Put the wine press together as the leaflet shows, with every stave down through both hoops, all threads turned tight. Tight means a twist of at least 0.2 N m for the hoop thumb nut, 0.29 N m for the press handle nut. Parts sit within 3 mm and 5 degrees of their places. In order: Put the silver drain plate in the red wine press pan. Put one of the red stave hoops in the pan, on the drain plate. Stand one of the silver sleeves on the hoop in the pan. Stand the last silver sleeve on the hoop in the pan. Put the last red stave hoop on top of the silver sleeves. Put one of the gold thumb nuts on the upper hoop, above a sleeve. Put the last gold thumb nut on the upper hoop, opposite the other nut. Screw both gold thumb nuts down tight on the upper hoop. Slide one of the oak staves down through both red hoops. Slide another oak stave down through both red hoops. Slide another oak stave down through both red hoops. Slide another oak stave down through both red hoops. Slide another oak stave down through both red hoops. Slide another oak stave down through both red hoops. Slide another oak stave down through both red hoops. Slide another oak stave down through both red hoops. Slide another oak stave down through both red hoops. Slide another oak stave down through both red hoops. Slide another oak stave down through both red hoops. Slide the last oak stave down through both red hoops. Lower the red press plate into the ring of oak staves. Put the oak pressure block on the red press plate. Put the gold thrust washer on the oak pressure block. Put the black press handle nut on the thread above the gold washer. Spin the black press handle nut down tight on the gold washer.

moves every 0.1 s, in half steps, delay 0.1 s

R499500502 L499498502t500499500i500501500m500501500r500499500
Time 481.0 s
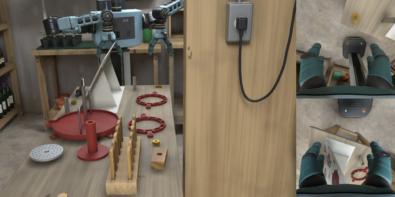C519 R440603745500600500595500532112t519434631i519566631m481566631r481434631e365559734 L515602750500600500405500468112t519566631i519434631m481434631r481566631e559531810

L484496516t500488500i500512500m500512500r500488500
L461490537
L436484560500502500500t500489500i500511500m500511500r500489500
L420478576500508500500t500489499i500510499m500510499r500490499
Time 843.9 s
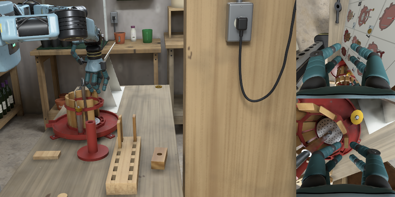C519 R445607597502600502554497584019t519483631i519518631m481518631r481483631e438532521 L415592668500600500599500517021t518519631i519482631m481481631r481519631e345535698

R607480436500532500500
R613490432497534501500
R614494430500536500500
R612494429498538499500
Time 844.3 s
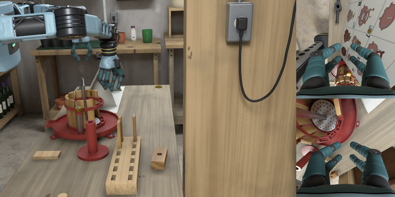C519 R464604586501600502569498572020t519482631i519518631m481518631r481482631e438532514 L415592668500600500599500517021t518519631i519482631m481481631r481519631e345535698

R609494424498540499500
R594492412498540499500e498500476
R573494396500542500500e498496457
R537494382501542498500e492486425
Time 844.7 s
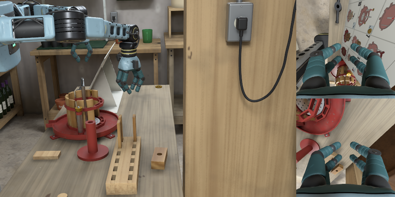C519 R483603572501600501585499553020t519482631i519518631m481518631r481482631e438532509 L415592668500600500599500517021t518519631i519482631m481481631r481519631e345535698

R505494372500542500500e485488404
R474494370498540499500
R459494371499540502500
R449494374499538502500
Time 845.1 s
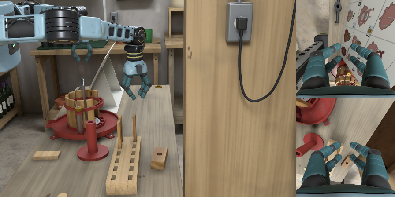C519 R484602550501600501595499530020t519482631i519518631m481518631r481482631e433530489 L415592668500600500599500517021t518519631i519482631m481481631r481519631e345535698

R446496375499536502500
R448500376499534502500e435496396
R449508380499530502500e436502412
R459528405499524504500e450510438
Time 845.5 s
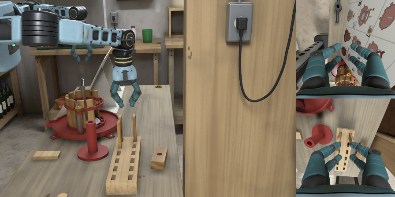C519 R475602528501600501600499508020t519482631i519518631m481518631r481482631e422529470 L415592668500600500599500517021t518519631i519482631m481481631r481519631e345534698

R472546435499518504500e468518463
R484540467e489516488
R494520487e497506497
hold
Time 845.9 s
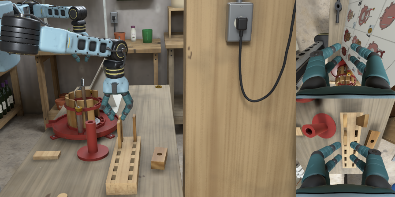C519 R470608517500600501600500498020t519482631i519518631m481518631r481482631e418532465 L415592668500600500599500517021t518519631i519482631m481481631r481519631e345534698

hold
hold
hold
hold
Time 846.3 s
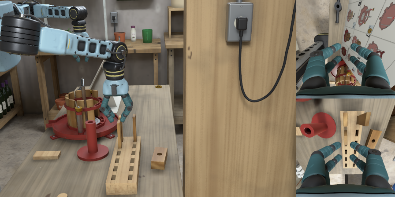C519 R470608517500600501600500498020t519482631i519518631m481518631r481482631e418532465 L415592668500600500599500517021t518519631i519482631m481481631r481519631e345534698

hold
R499500502
hold
R497500501
hold
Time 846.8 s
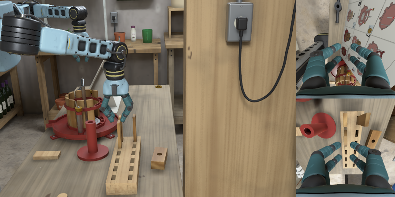C519 R470608517500600500600500498020t519482631i519518631m481518631r481482631e418532465 L415592668500600500599500517021t518519631i519482631m481481631r481519631e345534698

hold
R498516499
R499532502
R499544502
R499540502
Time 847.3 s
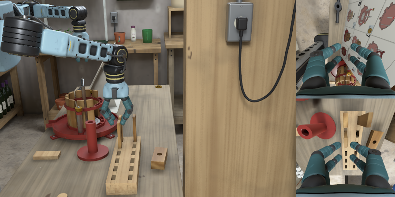C519 R470613517500600500600500498020t519482631i519518631m481518631r481482631e419533466 L415592668500600500599500517021t518519631i519482631m481481631r481519631e345534698

R498526499
hold
hold
Rt500504500i500496500m500496500r500505500
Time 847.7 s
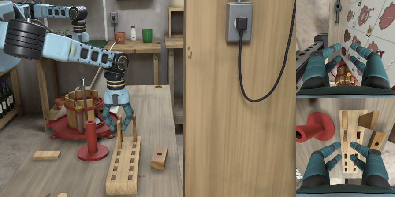C519 R470617517500600500600500498020t519482631i519518631m481518631r481482631e419535466 L415592668500600500599500517021t518519631i519482631m481481631r481519631e345534698

hold
Ri500496500
Rt500504500i500496500m500496500r500505500
Rt500504500i500496500m500496500r500505500
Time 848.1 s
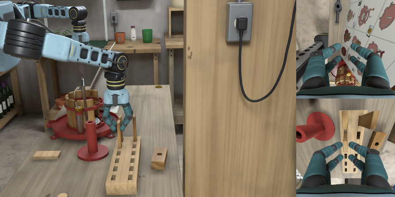C519 R470617517500600500600500498012t519486631i519514631m481514631r481487631e419535466 L415592668500600500599500517021t518519631i519482631m481481631r481519631e345534698

R498500499i500496500m500496500
Rt500504500i500496500m500496500r500505500
Rt500499500i500501500m500496500r500505500
Ri500501500m500496500r500505500
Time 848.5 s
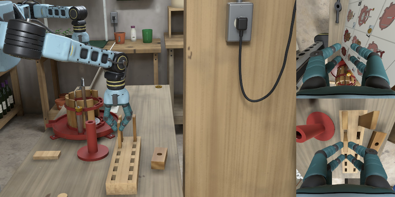C519 R470617517500600501600500498007t519489631i519512631m481510631r481493631e419535466 L415592668500600500599500517021t518519631i519482631m481481631r481519631e345534698

Rm500496500
Rm500496500
Rt500502499i500496498m500497498r500504498
Rt500508497i500487495m500489495r500512494
Rt500504501i500495500m500496500r500502500
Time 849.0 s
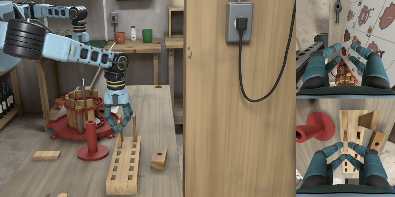C519 R470617517500600500600500498007t519488630i519511630m481507631r481495631e419535466 L415592668500600500599500517021t518519631i519482631m481481631r481519631e345534698

Rt500502500i500496499m500495498r500506498
Rt500507497i500489495m500487494r500513494
Rt500512493i500480489m500480488r500521487
Rr500521487
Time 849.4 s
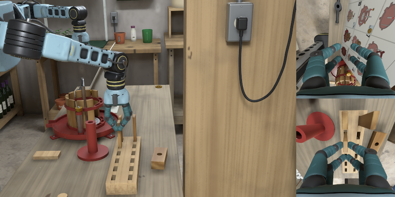C519 R470617517500600501600500498005t519489630i519510631m481506631r481495631e419535466 L415592668500600500599500517021t518519631i519482631m481481631r481519631e345534698

Rt500513494i500480490m500479488r500522487
Rm500479489r500521488
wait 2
R498482499
R498462499
R498434499
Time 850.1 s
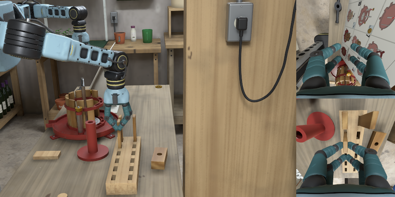C519 R470614517500600500600500498004t519489630i519510630m481506631r481496631e419534466 L415592668500600500599500517021t518519631i519482631m481481631r481519631e345534698

R498414499500496500500e490470492
R498394499500492500500
R500380500500488500500
R499374502500486500500
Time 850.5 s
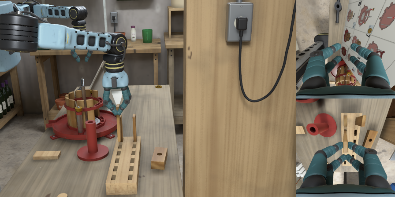C519 R471597517501600501600499502004t519490630i519510630m481506631r481496631e416529464 L415592668500600500599500517021t518519631i519482631m481481631r481519631e345534698

R497372508499484502500
R490380528499484502500e510460519
R481394555499482502500e519456530
R471424583498482499500
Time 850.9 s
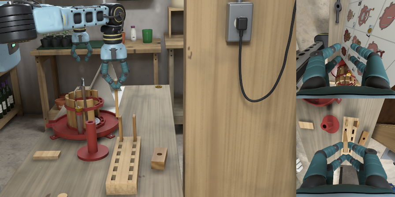C519 R469575522501600501599499512004t519490630i519510630m481506631r481496631e417522465 L415591668500600500599500517021t518519631i519482631m481481631r481519631e345534698

R463454604498480499500
R461478616500480500500
R458492619501480503500e544478568
R457498621501480503500e543478577
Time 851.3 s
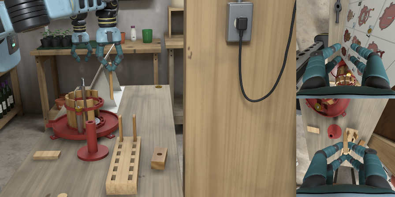C519 R463569541501600500597499524004t519490630i519510630m481506631r481496631e424517475 L415592668500600500599500517021t518519631i519482631m481481631r481519631e345534698

R457500621502480501500e541480582
R457500623502480501500e539484588
R457502623502482501500e535488593
R457502623503482499500e529488599
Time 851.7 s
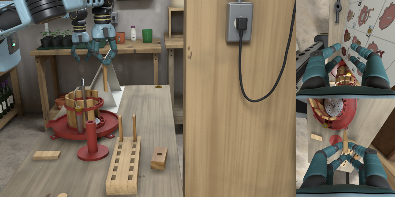C519 R456569563500600499594500535004t519490630i519510630m481506631r481496631e431513491 L415592668500600500599500517021t518519631i519482631m481481631r481519631e345534698

R457504621503482499500
R459514617503484499500
R461528609502486501500
R470548580502488501500
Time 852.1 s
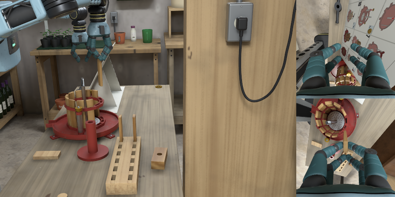C519 R449572584500600499590500544004t519490630i519510630m481506631r481496631e434513510 L415592668500600500599500517021t518519631i519482631m481481631r481519631e345534698

R481558546
R491544518503496499500
R497522503
hold
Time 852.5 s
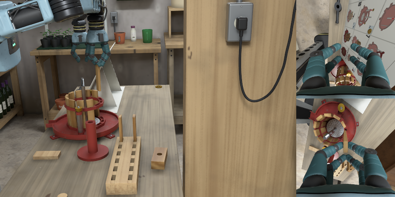C519 R447580591500600499588500548004t519490630i519510630m481506631r481496631e436517515 L415592668500600500599500517021t518519631i519482631m481481631r481519631e345534698

hold
hold
hold
hold
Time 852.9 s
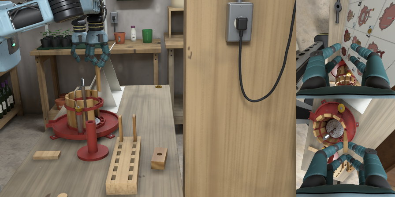C519 R447580591500600500588500548004t519490630i519510630m481506631r481496631e436517515 L415592668500600500599500517021t518519631i519482631m481481631r481519631e345534698

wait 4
R498500495
hold
hold
R499498497
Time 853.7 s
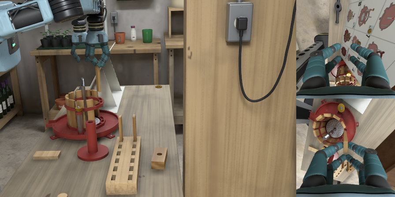C519 R447580591500600500588500548004t519490630i519510630m481506631r481496631e436517515 L415592668500600500599500517021t518519631i519482631m481481631r481519631e345534698

hold
R499502497
R499518497503498499500e501502498
R497536497505498498500
R498544495
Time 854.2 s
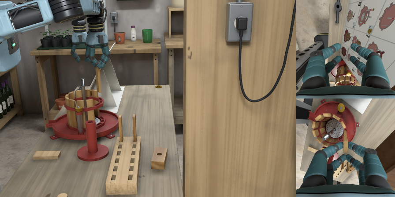C519 R447583591501600501588499548004t519490630i519510630m481506631r481496631e436518515 L415592668500600500599500517021t518519631i519482631m481481631r481519631e345534698

R499542496
R499532497501500498500
R499526497
R496520499
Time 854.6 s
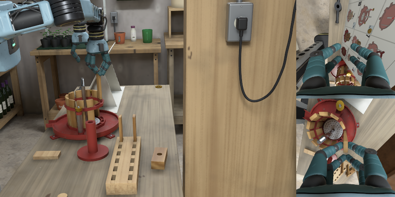C519 R447589591502600502588498548004t519490630i519510630m481506631r481496631e437521515 L415592668500600500599500517021t518519631i519482631m481481631r481519631e345534698

R499518497
R499512497
hold
hold
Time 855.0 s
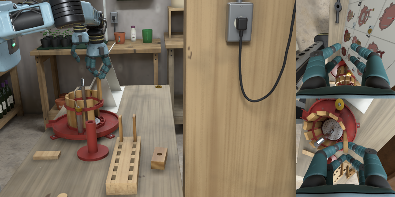C519 R447592591502600502588497548004t519490630i519510630m481506631r481496631e437522515 L415592668500600500599500517021t518519631i519482631m481481631r481519631e345534698

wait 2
R497520497
R496544499
R498564499
R498570499e504528514
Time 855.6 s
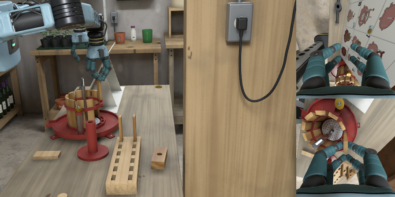C519 R447597591502600502588498548004t519490630i519510630m481506631r481496631e437525516 L415592668500600500599500517021t518519631i519482631m481481631r481519631e345534698

R499564497
R497552497
R499532497
hold
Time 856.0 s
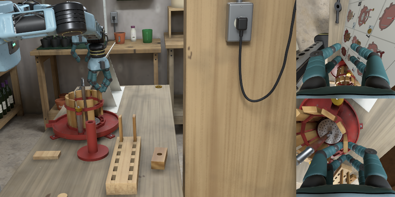C519 R447608591502600502588498548004t519490630i519510630m481506631r481496631e438529518 L415592668500600500599500517021t518519631i519482631m481481631r481519631e345534698

hold
hold
R497508497
R497518497
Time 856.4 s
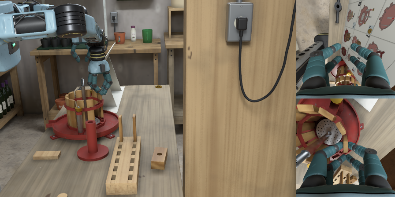C519 R447609591502600502588497548004t519490630i519510630m481506631r481496631e438530518 L415592668500600500599500517021t518519631i519482631m481481631r481519631e345534698

R497524497
R499522497
R499514497
hold
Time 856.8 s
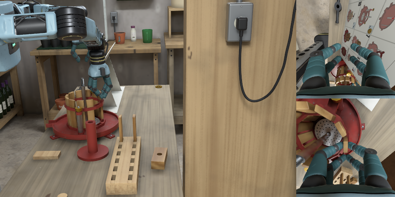C519 R447613591502600502588498548004t519490630i519510630m481506631r481496631e438532518 L415592668500600500599500517021t518519631i519482631m481481631r481519631e345534698

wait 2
Rt500511495i500481490m500480489
Rt500505498i500491496m500490495r500510495
Rt500499500i500501500m500501500r500499500
Rt500498500i500503500m500502500r500498500
Rt500496500i500504500m500504500r500496500
Rt500493500i500506500m500509500r500489500
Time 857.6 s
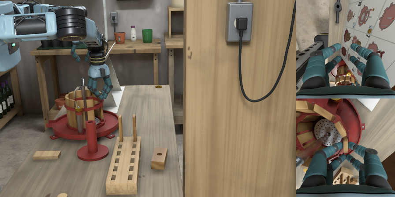C519 R447614591502600502588497548009t519488630i519512631m481508631r481493631e438532518 L415592668500600500599500517021t518519631i519482631m481481631r481519631e345534698

Rt500493501
Rt500498501i500503500
hold
R499488497
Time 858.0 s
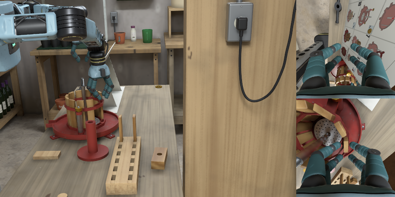C519 R447614591502600502588497548019t519482631i519517631m481516631r481484632e438532518 L415592668500600500599500517021t518519631i519482631m481481631r481519631e345534698

R499470497t500499500i500501501m500502500r500499500
R506454483500504500500t500499500
R518446460500508500500i500501500
R534444434500514500500e496468439
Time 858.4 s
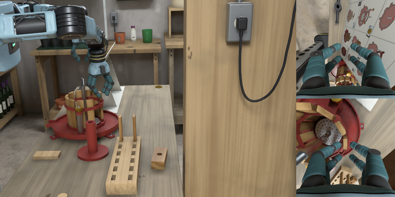C519 R448608589502600502588497547020t519482631i519518631m481518631r481483632e438529514 L415592668500600500599500517021t518519631i519482631m481481631r481519631e345534698

R544444416499518502500e492466427
R552448406499522502500
R556454401499524502500
R557464399499526502500
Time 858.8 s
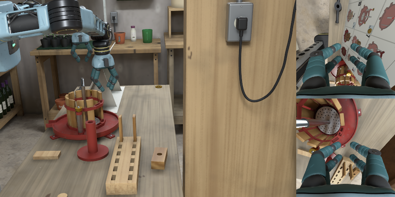C519 R456599575502600502593498537020t519482631i519518631m481518631r481482632e436524500 L415592668500600500599500517021t518519631i519482631m481481631r481519631e345534698

R557472397497528501500
R558482395497528501500e480498438
R561492394497528501500e478496443
R561506394497528501500
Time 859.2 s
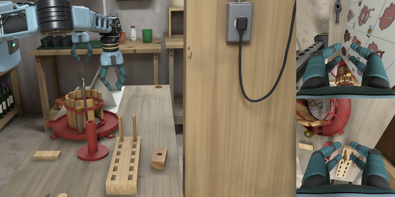C519 R466594557501600501598499521020t519482631i519518631m481518631r481482632e432523488 L415592668500600500599500517021t518519631i519482631m481481631r481519631e345534698

R559518393497526501500
R557534399497524501500
R554546402498522499500
R545556420498518499500
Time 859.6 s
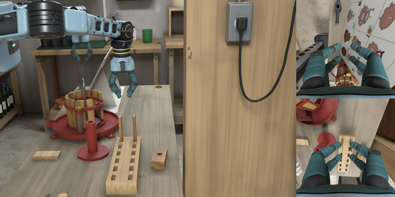C519 R477598539500600501600500505020t519482631i519518631m481518631r481482632e429527480 L415592668500600500599500517021t518519631i519482631m481481631r481519631e345535698

R531560443500512500500
R516550467500508500500
R505528485
R500510494
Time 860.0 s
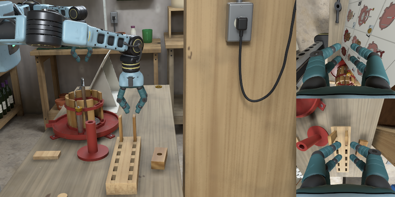C519 R483608529499600501600501498020t519482631i519518631m481518631r481482632e429531479 L415592668500600500599500517021t518519631i519482631m481481631r481519631e345535698

hold
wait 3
R497498501
hold
R497498501
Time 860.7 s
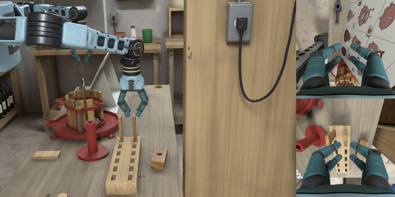C519 R483608529500600500600500497020t519482631i519518631m481518631r481482632e429531479 L415592668500600500599500517021t518519631i519482631m481481631r481519631e345535698

hold
hold
R498502499
R499516502e504500508
R499532502
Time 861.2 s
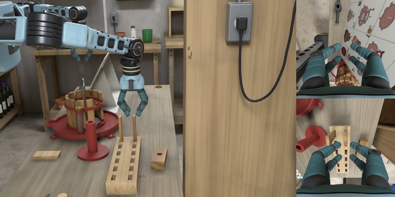C519 R483609529500600501600500497020t519482631i519518631m481518631r481482632e429531479 L415592668500600500599500517021t518519631i519482631m481481631r481519631e345534698

R499542502
R498542499
R498526499
hold
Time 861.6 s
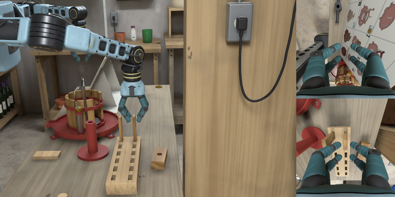C519 R483616530499600500600501497020t519482631i519518631m481518631r481482632e430534481 L415592668500600500599500517021t518519631i519482631m481481631r481519631e345534698

hold
Rt500505500i500496500m500494500r500506500
R499500497
Rt500505500i500496500r500506500
